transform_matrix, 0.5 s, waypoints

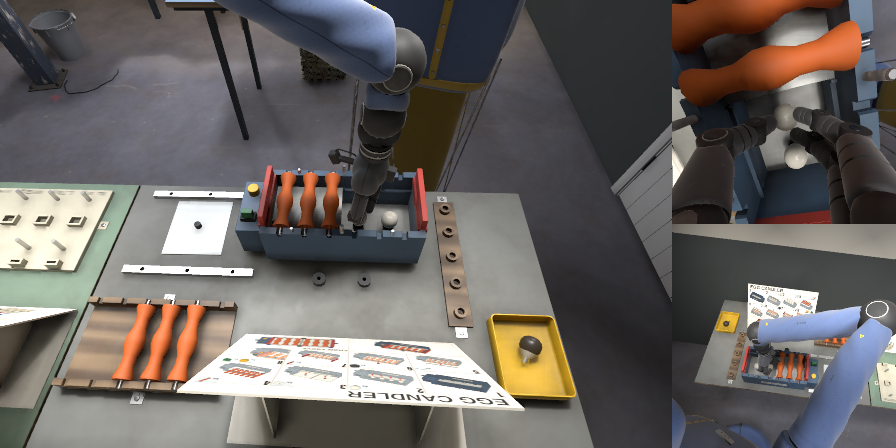R 542 -12 901, 6 -9 -99, -100 1 -6, 18, tips 0 -21 176, 15 21 177, -15 19 177. Base. Camera 1014 111 1570, -52 -20 -83, -34 94 -2
matrix: -0.011 -0.998 0.060 0.542 -0.996 0.006 -0.089 -0.012 0.089 -0.061 -0.994 0.901; gripper: 0.018; thumb: 0.000 -0.021 0.176; index: 0.015 0.021 0.177; middle: -0.015 0.019 0.177
base: 0.000 0.000 0.000

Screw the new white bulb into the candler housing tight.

matrix: -0.767 -0.635 0.091 0.541 -0.636 0.734 -0.237 -0.010 0.084 -0.239 -0.967 0.898; gripper: 0.003; thumb: 0.000 -0.018 0.176; index: 0.015 0.018 0.177; middle: -0.015 0.017 0.177
base: 0.000 0.000 -0.001
